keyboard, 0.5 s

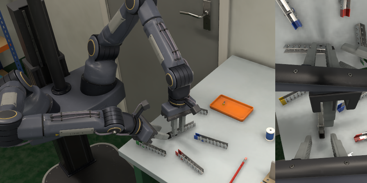R -23 904 924, 66 67 35, 47 0 -88, 40. L 36 904 933, -8 100 -4, -88 -9 -46, 19. Camera 945, -7 61 79, 99 12 0

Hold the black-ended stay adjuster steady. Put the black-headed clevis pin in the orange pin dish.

R> d13 f21 w5 x13 L> a2 f23 s1
